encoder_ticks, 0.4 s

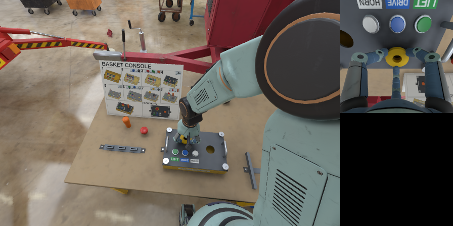R joints -26 22 128 -6 26 -29, 336 168 82, 1 0 -100, 50 87 0, 45, tips 0 -28 146, 25 16 145, -28 16 146. Torso joints 310. Base. Camera 41 217 701, 57 5 -82, 10 -100 0
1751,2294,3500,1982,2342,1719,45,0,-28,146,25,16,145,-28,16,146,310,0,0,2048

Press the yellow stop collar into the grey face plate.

1750,2282,3500,1982,2353,1719,30,0,-10,139,3,5,135,-4,1,135,309,0,0,2048
